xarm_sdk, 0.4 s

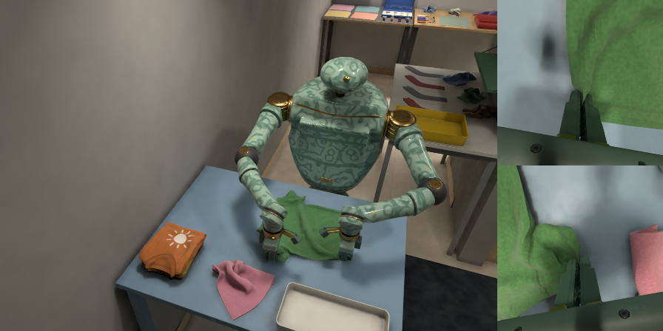R 618 -101 26, 0 0 -100, 99 11 0, 4. L 524 140 16, -6 1 -100, -100 -6 6, 4. Base. Camera 1438 135 1072, -75 -29 -60, -35 94 -2
right.set_servo_cartesian([617.7, -101.1, 26.2, 179.9, 0.2, 96.4])
right.set_gripper_position(27)
left.set_servo_cartesian([523.8, 140.3, 16.2, 176.3, 0.5, -86.8])
left.set_gripper_position(28)
base.move(0.0, 0.0, 0.0)

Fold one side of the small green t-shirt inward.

right.set_servo_cartesian([617.2, -101.5, 31.1, 179.9, 0.2, 96.4])
right.set_gripper_position(42)
left.set_servo_cartesian([523.9, 139.4, 17.5, 176.3, 0.5, -86.8])
left.set_gripper_position(48)
base.move(0.1, 0.1, 0.0)
